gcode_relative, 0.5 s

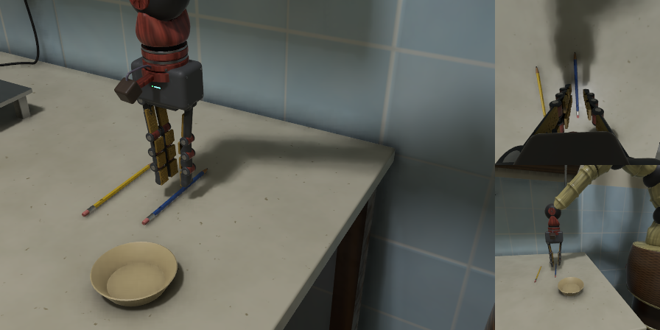R 528 430 50, 0 0 -100, -71 -71 0, 25. Camera -210 516 515, 82 -22 -53, -27 -96 -1

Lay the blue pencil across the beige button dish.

G91 G1 X1.6 Y0.1 Z-11.4
